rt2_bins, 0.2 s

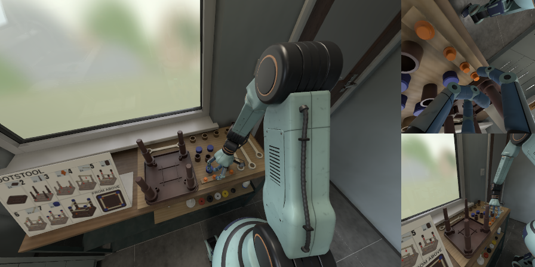R 325 17 77, -15 37 -92, -35 85 40, 40, tips 0 28 105, 24 14 146, -25 14 146. Base. Camera 44 187 743, 63 -19 -75, -29 -96 0

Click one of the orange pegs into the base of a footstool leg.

0 128 128 128 128 128 128 184 128 127 126 128 128 128 128 128 128 128 128 128
